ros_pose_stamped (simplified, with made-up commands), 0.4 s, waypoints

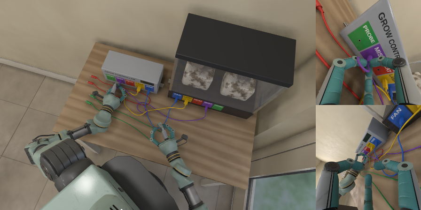R 394 179 91, 34 94 -8, -3 -8 -100, 28, tips 0 -22 133, 19 11 132, -19 11 133. L 405 493 40, 84 50 -20, 17 10 98, 6, tips 0 12 133, 9 -7 135, -9 -4 134. Base. Camera 161 -9 1101, 28 24 -93, 72 -69 4
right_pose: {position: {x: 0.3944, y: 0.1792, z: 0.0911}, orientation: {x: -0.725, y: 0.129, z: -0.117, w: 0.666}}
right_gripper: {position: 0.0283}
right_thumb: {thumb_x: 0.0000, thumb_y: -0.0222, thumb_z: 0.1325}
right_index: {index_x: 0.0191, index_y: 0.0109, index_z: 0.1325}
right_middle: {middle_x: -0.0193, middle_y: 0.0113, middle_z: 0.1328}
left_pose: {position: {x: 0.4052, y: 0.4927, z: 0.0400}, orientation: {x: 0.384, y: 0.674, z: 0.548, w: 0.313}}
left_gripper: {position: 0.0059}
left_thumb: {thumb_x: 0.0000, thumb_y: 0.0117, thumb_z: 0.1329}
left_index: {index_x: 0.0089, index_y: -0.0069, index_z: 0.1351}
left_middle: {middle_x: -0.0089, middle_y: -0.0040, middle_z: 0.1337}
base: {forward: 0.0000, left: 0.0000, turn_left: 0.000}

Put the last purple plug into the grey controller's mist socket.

right_pose: {position: {x: 0.3939, y: 0.1791, z: 0.0915}, orientation: {x: -0.725, y: 0.129, z: -0.117, w: 0.666}}
right_gripper: {position: 0.0282}
right_thumb: {thumb_x: 0.0000, thumb_y: -0.0221, thumb_z: 0.1325}
right_index: {index_x: 0.0189, index_y: 0.0111, index_z: 0.1326}
right_middle: {middle_x: -0.0190, middle_y: 0.0112, middle_z: 0.1326}
left_pose: {position: {x: 0.4027, y: 0.4922, z: 0.0398}, orientation: {x: 0.384, y: 0.674, z: 0.548, w: 0.313}}
left_gripper: {position: 0.0345}
left_thumb: {thumb_x: 0.0000, thumb_y: 0.0237, thumb_z: 0.1330}
left_index: {index_x: 0.0233, index_y: -0.0136, index_z: 0.1324}
left_middle: {middle_x: -0.0225, middle_y: -0.0129, middle_z: 0.1324}
